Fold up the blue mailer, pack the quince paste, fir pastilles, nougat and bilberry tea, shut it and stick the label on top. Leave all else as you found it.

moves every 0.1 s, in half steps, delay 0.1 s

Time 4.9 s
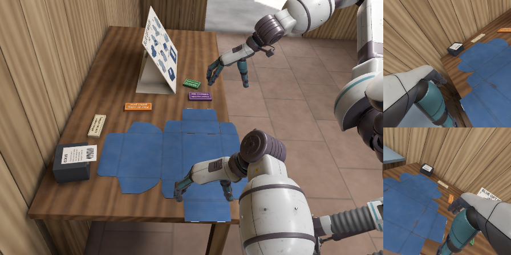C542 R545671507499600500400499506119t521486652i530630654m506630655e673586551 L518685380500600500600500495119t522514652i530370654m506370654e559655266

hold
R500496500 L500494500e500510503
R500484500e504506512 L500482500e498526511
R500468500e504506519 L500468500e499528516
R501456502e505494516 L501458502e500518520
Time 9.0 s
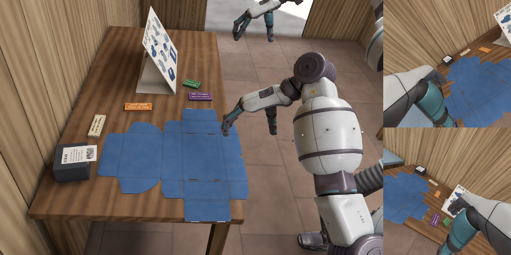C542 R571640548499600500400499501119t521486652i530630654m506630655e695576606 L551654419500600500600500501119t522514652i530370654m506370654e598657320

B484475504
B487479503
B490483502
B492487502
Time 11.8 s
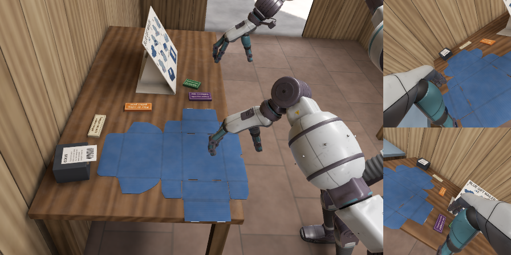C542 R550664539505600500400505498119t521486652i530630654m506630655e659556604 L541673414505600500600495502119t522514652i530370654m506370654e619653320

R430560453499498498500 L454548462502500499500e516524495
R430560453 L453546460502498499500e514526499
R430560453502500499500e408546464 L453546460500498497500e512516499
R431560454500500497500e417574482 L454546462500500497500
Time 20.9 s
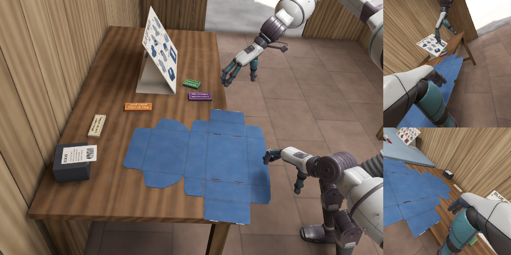C542 R562686536493600500409494460119t521486652i530630653m506631654e669600624 L592711423491599513557516419119t521514652i530370653m506370655e666655294

R497498540503502500500e525508506
R498500541504502499500e526510508 L501500502
R498500541e525514506
R498502541e524514505
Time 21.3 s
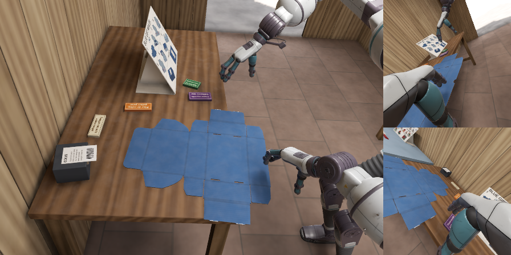C542 R562686545493600502408494461119t521486652i530630653m506631654e675602625 L592711423491599513557516419119t521514652i530370653m506370655e666655294

R498502541e526518505
R500502540e526522505
R500502537e526524505
R499506536e520524503
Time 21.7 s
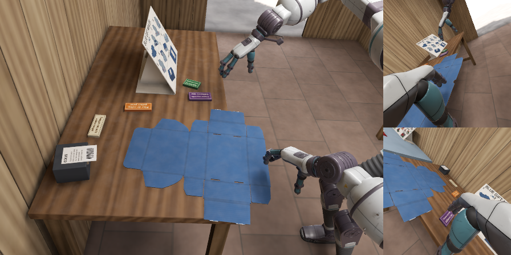C542 R562686554493600502408495461119t521486652i530630653m506631654e681607627 L593711423491599513557516419119t522514652i530370653m506370655e666655294

R500508533e521528502
R500508527500498500500
R500510523497496500500
R498512521497494500500
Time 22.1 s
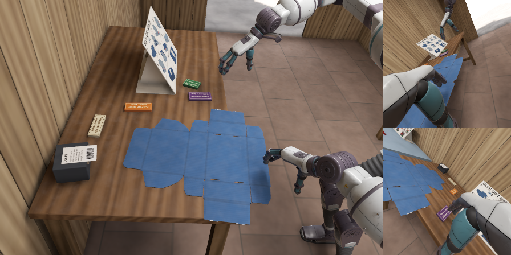C542 R562687561493600502408494460119t521486652i530630653m506631654e686613628 L592711423491599513557516419119t521514652i530370653m506370655e666654294

R496510515497494500500e510530500
R494512509497494500500e504536499 Le500504500
R494514505496492501500e503544498
R490512500494490502500e503546498
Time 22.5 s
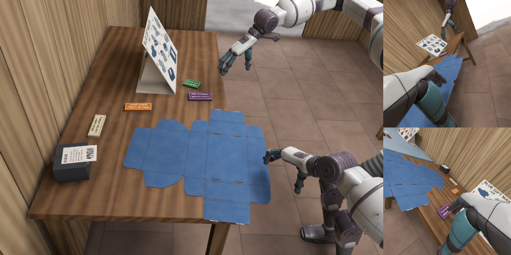C542 R561690564494600500410494457119t521486652i530630653m506630654e688621628 L593711423491599513557516419119t521514652i530370653m506370655e666655294

R489518496494488502500e494548495
R487514490494488502500e488542494
R486512485494490502500e488538494
R487510482495488504500e487540492
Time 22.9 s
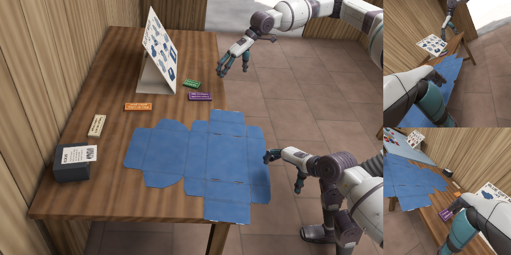C542 R559693563492600495414490450119t521486652i530630653m506630654e688630627 L593711423491599512557515419119t521514652i530370653m506370655e666655294

R486510481495488504500e484536492
R483508478495488504500e478534491
R482506473495486504500e476532491
R481506472495486504500e476528491
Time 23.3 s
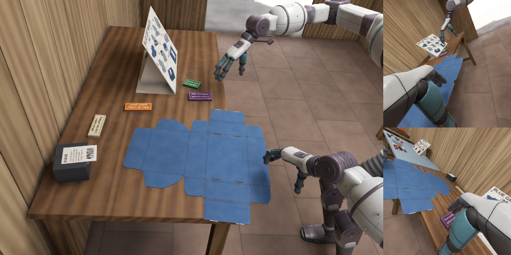C542 R556695558490599490419486442119t521486652i530630653m506631654e684638625 L593711423491599512557515419119t521514652i530370653m506370655e666655294

R481504472495486504500e476524491
R483502470496486505500e476524491
R483500470496488505500e476522491
R483498470496488505500e476518491
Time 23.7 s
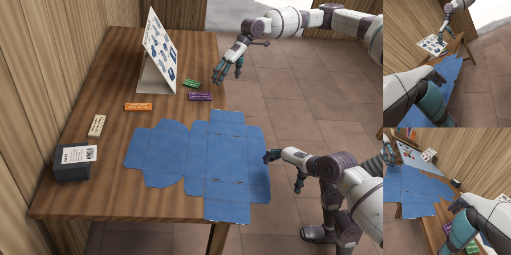C542 R551696552489598486427482434119t521486652i530630653m506630654e679644623 L593711423491599512557515419119t521514652i530370653m506370655e666655294

R483498470496488505500e476516491
R484498472496490505500e476514491
R485498474498490504500e478514491
R488496477498490504500e478510491
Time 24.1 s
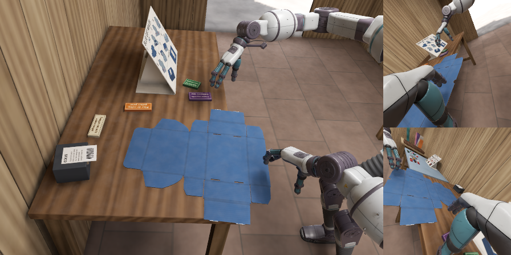C542 R548695545486598483433478429119t521486652i530630653m506630654e673648621 L593711423491599512557515419119t521514652i530370653m506370655e666655294

R489496478498492504500e482508493
R490498480497492502500e484506495
R492498483497494502500e485506494
R493498488500496503500e489504496
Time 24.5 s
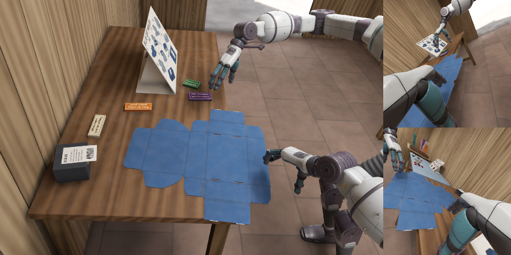C542 R545694540485597480439476425119t521486652i530630653m506631654e669650619 L593711423491599512557515419119t521514652i530370653m506370655e666655294

R493496490500496503500e490502497
R497498492
hold
hold
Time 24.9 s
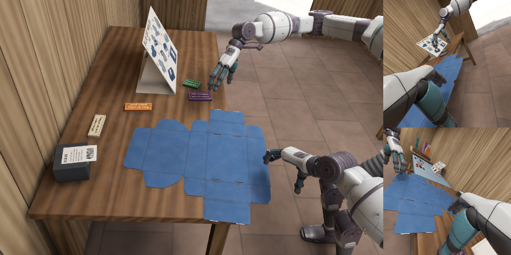C542 R544694538484597479441474423119t521486652i530630653m506630654e667651619 L593711423491599512557515419119t521514652i530370653m506370655e666655294

hold
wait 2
R497500500
hold
hold
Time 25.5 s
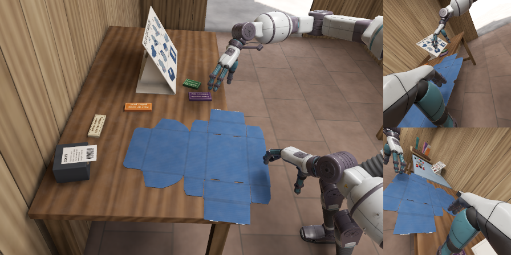C542 R544694538484597479441474423119t521486652i530630653m506631654e667651619 L593711423491599512557516419119t521514652i530370653m506370655e666655294

hold
Lt511493502i501495498m500498500
Lt549464500i502485493m500486498
Lt572428482i505467481m500467491
Lt560399457i507457469m500454481
Lt509394442i505468475m501462479
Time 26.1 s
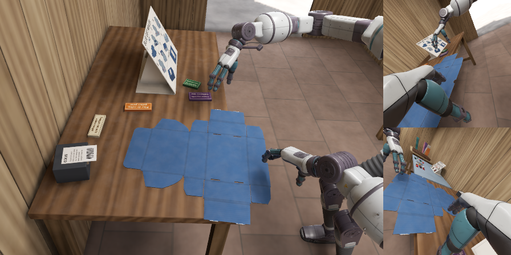C542 R544694538484597479441474423119t521486652i530630653m506631654e667651619 L593711423491599512557516419106t570482652i532357648m506354652e666655294

Lt477425456i503487487m501476481
Lt477466479i501496496m500488488
Lt485489496i501498497
Lt493496499i500497496
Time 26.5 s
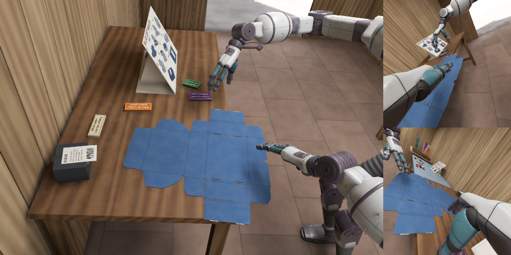C542 R544694538484597479441474423119t521486652i530630653m506630654e667651619 L593711423491599513557516419036t579376593i537326624m506313628e666655294

Rt511507502i500505498m500501500 Lt494498500i500498497
Rt549536500i502515493m500511498
Rt572572482i505533481m500527494 Lt499500499
Rt560601457i507543469m500543484
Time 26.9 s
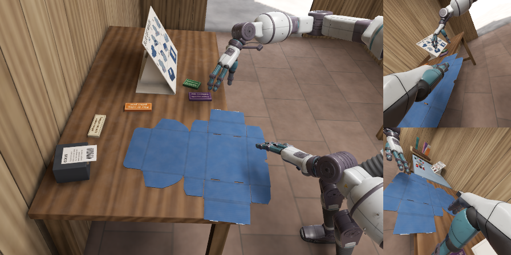C542 R544694538484597479441474423118t538496654i530634652m506633654e667651619 L593711423491599512557516419035t572372592i538323620m506311626e666655294

Rt509606442i505530476m500540480
Rt477575456m500529480 Lt500499500
Rt477534479i501504496m500515487
Rt485510496i501505495m501508492
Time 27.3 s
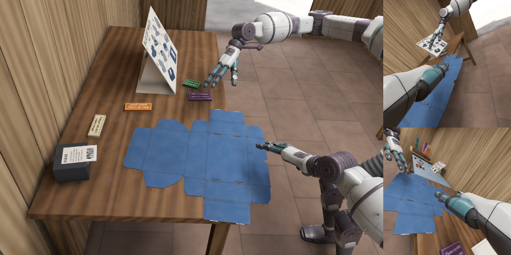C542 R544694538484597479441474423041t589616597i537673625m506682634e667651619 L593711423491599512557516419035t572372592i538323620m506311626e666655294

Rt496502500
R486516498500496500500t496502499i501502497 L506524501503500500500t501500500
R466538498498494501500t499501498i500502497 L515554504505498504500
R453552500498494501500t497502499 L519574506509496506500t499500500
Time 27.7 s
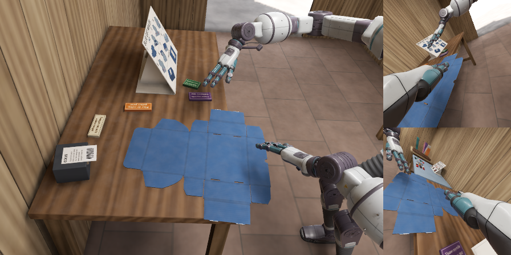C542 R543695538484597479442474423037t575626593i538677620m507690626e666652618 L593713423491599513557516419035t573372592i538323620m506311626e666655294

R451552502500492500500t498501500i500502498 L520576507509496506500
R453550500500492500500 L518568504506498505500
R453550500498494501500i501502497 L512554503504498505500
R453550500500494503500i500502497 L506540501
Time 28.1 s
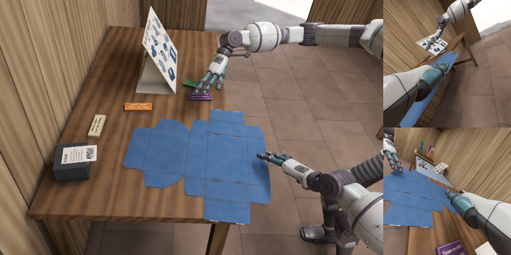C542 R532706538486596477447473420035t573628592i537677620m507690626e657663610 L597728424487597518558523422035t572372592i538323620m506311626e673662295

R453552500501492502500i500501499 L503532500
R453552500500492500500i500499501e453528460 L500528500
R450552500500494500500 L500528500
R451550502501494502500i500499500 L500528500
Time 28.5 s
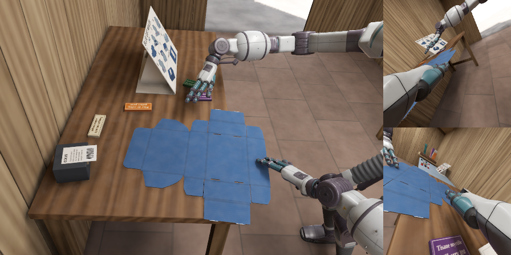C542 R522717538487596475452471417036t572628592i538679618m507690626e647672602 L598736425485597519558524422035t572372592i538323620m506310625e675666296

R454550499500492503500i500500499 L500528500m500501501
R460540483497494502500 L500522500
R466524458494494505500 Lm501501502
R471514444492492506500i500500501 Lm501502502
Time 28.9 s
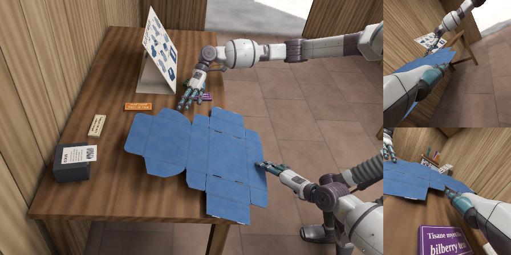C542 R512728537487595472457469415035t572628592i538677619m507690626e637678591 L598741424485597519558524422035t572372592i538323620m506310624e676668297

R474512442492492506500
R472512443491494504500e468514457 Lm501502502
R472512443491494504500e466514455
R473512440489492506500e466516451 Lm500502503
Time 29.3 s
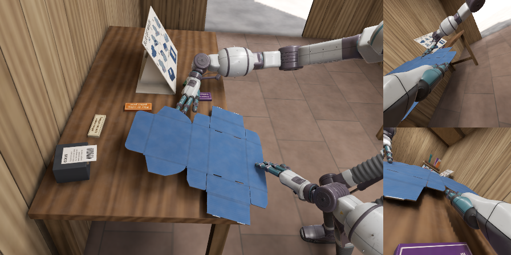C542 R506731524485592465463462415035t572628592i538677620m507690626e630682581 L598742424485597519558524422035t572372592i538323620m507310625e676668297

R476516441489492506500 L500500500
R480508460492494503500 L500484500
R491502484i500501499 L501462502502498499500
R499498498 L502450503500496500500m499499499
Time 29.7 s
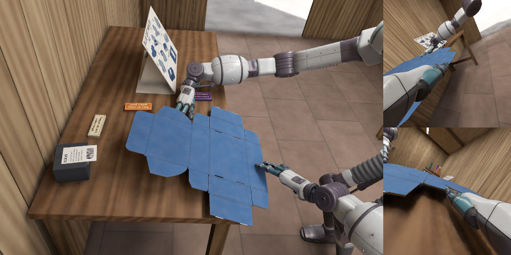C542 R501733512485589457469455416035t572628592i538677620m507690626e623685571 L598740424485597519558524422034t572372592i538323620m507312628e676668297

Ri500500499 L504448505500496500500e495482494
Ri500499500 L487452512500490500500m500499498e487500502
L465456526500482500500m500499499
L443470540500474500500
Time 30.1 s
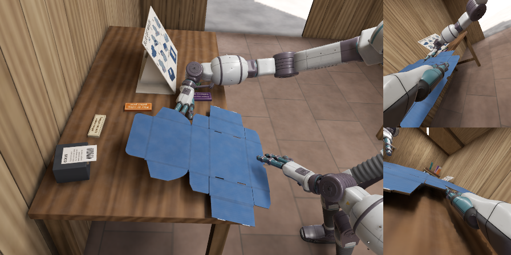C542 R500733512485589457469455416035t572628592i538677620m507690626e622685571 L597730426484597519562524425035t572372592i538323620m506311627e675666296

Ri500500501 L424484549500470500500
L415494554498466501500
Ri500501500 L414496555498466501500
L418500554500466503500e446586595
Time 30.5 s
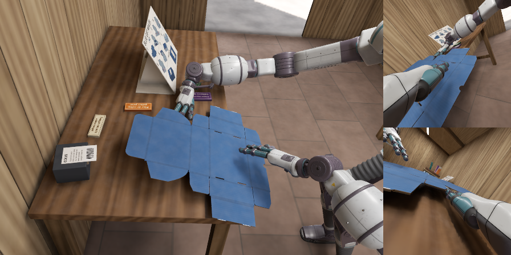C542 R500733512485589457469455416035t572628592i538677620m507690626e623685571 L582725435482597515577524440035t572372592i537323620m506310626e665684309

L423504550500468503500
R500500500i500499500m499500500 L443516538498478504500
L470530520498488504500
L489540506
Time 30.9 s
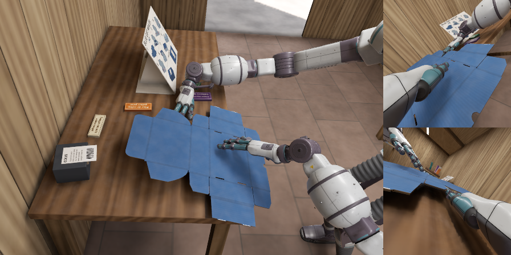C542 R500733512485589457469455416035t572628592i538677620m507690626e623685571 L566727446479597511588523458035t572372592i537323620m506310626e655699328

L497542500
L500530500500500500500m500499499
Ri500501500 L503518500
L500508500
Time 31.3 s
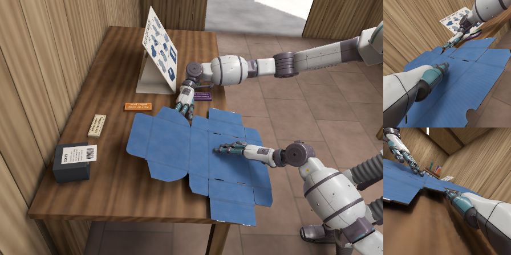C542 R500733512485589457469455416035t572628592i537676620m506690626e622685571 L565734446477597510588525460037t572372592i537323620m506306621e658702331

Ri500501499 Lm501503504
Ri500499501 Lm500503504
Lm500504504
Ri501502497 L500516500
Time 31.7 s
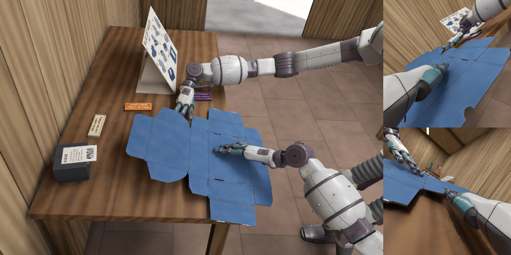C542 R500733512485589457469455416035t572628592i537676621m506690626e622685571 L565734446477597510588525460037t572372592i538323619m506306621e658703331

Ri501502497 L500534500
R504482492498498501500 L500534500m500507507
R508456481497494502500i500503496 Lm501507507
R516442475492490503500 Li501503504m501509510
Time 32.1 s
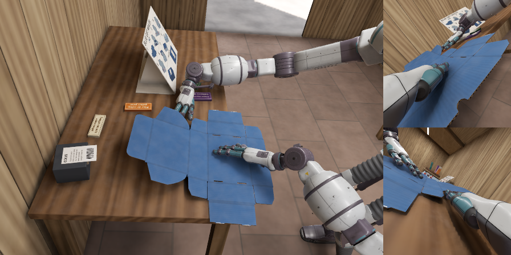C542 R501732511485589457470455416034t572628592i537675621m506690626e623685571 L564738446476596511588527460039t572372592i537320616m506306620e660704331

R524444475491488502500i501504495 Li501504505m502509511
R538460477491488502500 Lm502512513
R550474477491486502500e526508521 Li501504505
R561484482490484503500i502502497e531510522 Li501504505m502511512e484494499
